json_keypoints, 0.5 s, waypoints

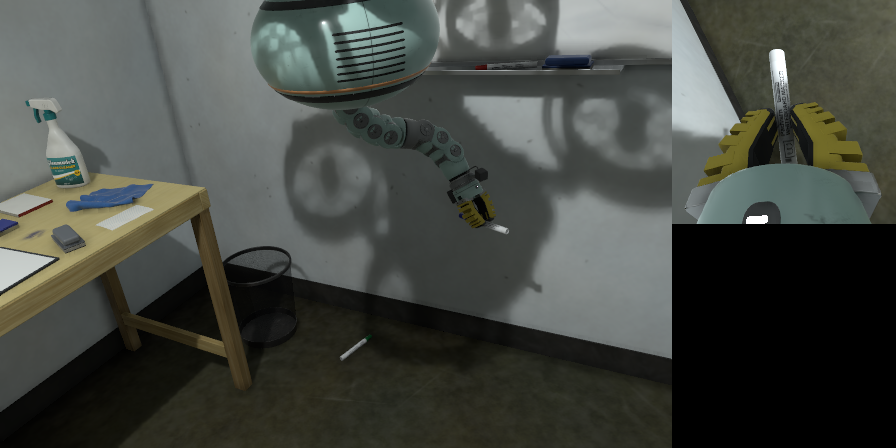R 154 -340 590, -51 -24 -82, -42 91 -1, 13. Camera -1059 260 1273, 88 -16 -44, -24 -96 -13
{"arm": {"points": [215.8, -310.9, 689.0, 161.4, -355.4, 590.3, 147.5, -325.1, 589.9]}}

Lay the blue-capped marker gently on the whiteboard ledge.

{"arm": {"points": [215.8, -310.6, 808.3, 160.9, -353.9, 709.6, 148.0, -325.8, 709.2]}}
